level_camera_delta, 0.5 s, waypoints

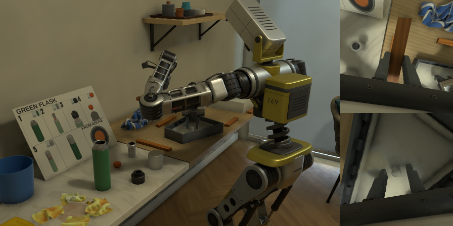R 118 673 1695, -1 98 20, 100 0 2, 38. L -80 477 1535, -35 91 23, 55 0 84, 25. Base. Camera 1491, 0 34 94, 100 0 0

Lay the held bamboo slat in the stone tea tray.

R512440509502473500497 L500500500500500500475 B500500500
